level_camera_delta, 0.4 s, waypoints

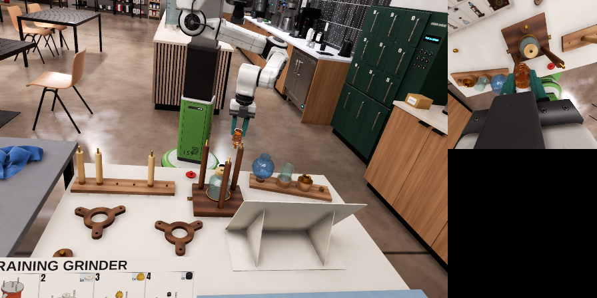R 127 479 1067, 0 100 0, -100 0 0, 32. Base. Camera 818, 7 47 88, 99 -15 0

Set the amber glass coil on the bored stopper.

R464574496500533500468
